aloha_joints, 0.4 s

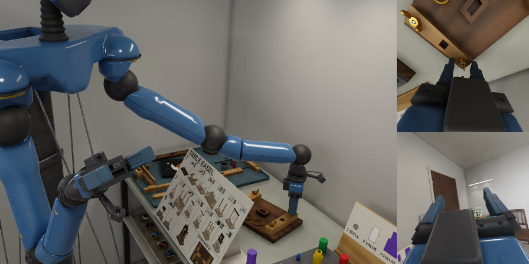R joints 8 10 144 -1 -28 0, 528 -278 581, 80 -11 59, -14 -99 0, 94. L joints 30 54 34 0 -88 168, 626 529 73, 0 0 -100, -31 95 0, 40. Torso joints 647. Base. Camera 983 -799 943, -47 79 -40, 85 52 3
[0.521, 0.938, 0.593, 0.000, -1.535, 2.933, 0.42, 0.137, 0.175, 2.513, -0.011, -0.487, 0.004, 1.00, 0.647, 0.000, 0.000, 0.000]

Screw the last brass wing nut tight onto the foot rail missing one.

[0.521, 0.940, 0.592, 0.000, -1.535, 2.933, 0.00, 0.136, 0.175, 2.513, -0.011, -0.487, 0.004, 1.00, 0.647, 0.000, 0.000, 0.000]
